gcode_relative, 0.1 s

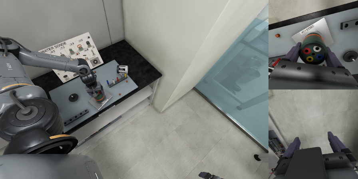R 455 -300 837, 0 0 -100, 0 -100 0, 94. L 202 543 884, 0 0 -100, -92 39 0, 76. Base. Head 55 59. Camera 199 55 1624, 29 42 -86, 82 -58 0

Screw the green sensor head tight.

T2 G91 G1 X0.0 Y0.0 Z3.0 A0.0 B0.0 C0.0 S66.4
